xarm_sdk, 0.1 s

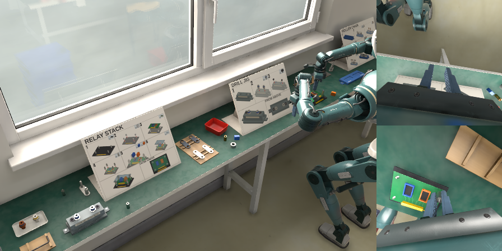R 476 -105 48, 1 1 -100, 61 -79 0, 12. L 302 321 131, 0 0 -100, 6 100 0, 28. Base. Camera -556 1715 1229, 63 -48 -61, -61 -79 0
right.set_servo_cartesian([475.5, -104.6, 47.9, -179.8, -0.6, 37.7])
right.set_gripper_position(94)
left.set_servo_cartesian([301.6, 320.9, 131.4, 179.8, -0.3, 176.3])
left.set_gripper_position(214)
base.move(0.0, 0.0, 0.0)

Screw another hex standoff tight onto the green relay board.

right.set_servo_cartesian([474.9, -106.6, 45.9, -179.6, -0.5, 10.3])
right.set_gripper_position(0)
left.set_servo_cartesian([301.5, 320.4, 131.1, 179.7, -0.3, 176.3])
base.move(-0.1, 0.2, 0.0)
